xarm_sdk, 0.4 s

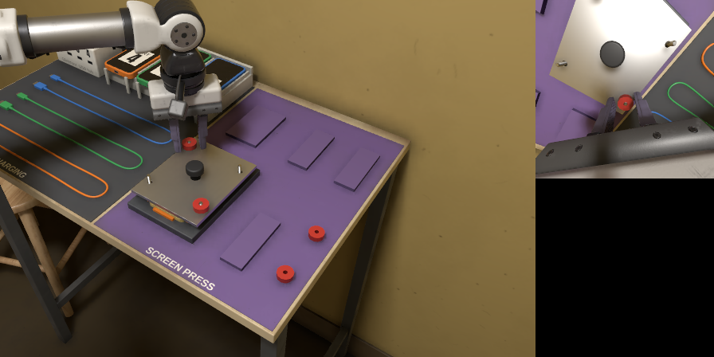R 756 75 901, 0 1 -100, -69 73 1, 33. Base. Camera 217 -361 1471, 64 33 -69, 48 -87 3
arm.set_servo_cartesian([755.6, 74.9, 900.9, 179.7, 0.6, -136.7])
arm.set_gripper_position(251)
base.move(0.0, 0.0, 0.0)

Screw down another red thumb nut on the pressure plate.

arm.set_servo_cartesian([756.2, 75.7, 900.9, 180.4, 0.5, -79.1])
base.move(0.1, 0.0, 0.0)
